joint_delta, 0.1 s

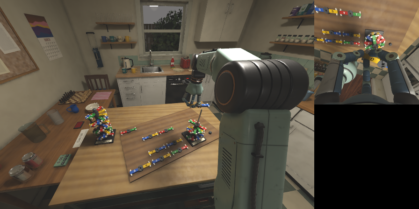R joints 30 17 79 3 79 84, 446 -242 1204, 0 0 -100, -40 -92 0, 14, tips 0 -15 144, 12 7 144, -13 7 144. Torso joints 303. Base. Head -25 35. Camera 50 173 1573, 75 -35 -57, -42 -91 0

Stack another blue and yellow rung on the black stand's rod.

R515491514498495595486t500516491i475487483m525487483 B500500500 E501500
